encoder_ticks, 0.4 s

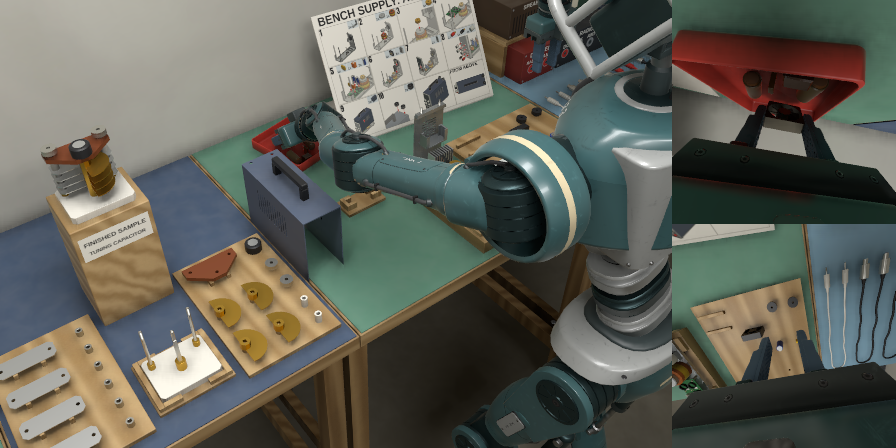R joints 91 58 -87 91 -89 94 -147, 494 -333 157, 0 0 -100, 0 -100 0, 35. L joints 74 13 -98 37 46 -29 -124, 773 179 28, 79 0 -62, 0 100 0, 49. Torso joints 441. Base. Camera -459 839 1001, 63 -40 -67, -57 -82 -4
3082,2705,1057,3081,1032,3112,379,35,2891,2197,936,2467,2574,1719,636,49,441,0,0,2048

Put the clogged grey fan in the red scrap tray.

3082,2705,1057,3081,1032,3112,379,35,2885,2192,935,2459,2569,1725,639,39,441,0,0,2048
